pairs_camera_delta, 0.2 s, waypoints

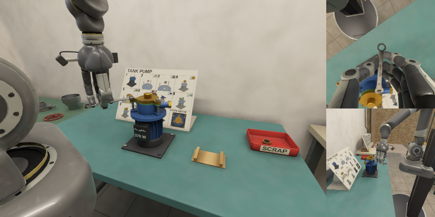R -204 -27 531, -2 91 42, -55 -36 75, 7, tips 0 -16 176, 30 14 178, 0 14 177, -30 14 177. Camera 371, -2 -93 -36

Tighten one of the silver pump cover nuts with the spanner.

position x=+1 y=-1 z=+2 rotation rx=+0.1 ry=+0.4 rz=+0.1 grip=-7 thumb thumb_x=+0 thumb_y=+24 thumb_z=-11 index index_x=+0 index_y=-14 index_z=-6 middle middle_x=+0 middle_y=-13 middle_z=-5 ring ring_x=+0 ring_y=-14 ring_z=-6
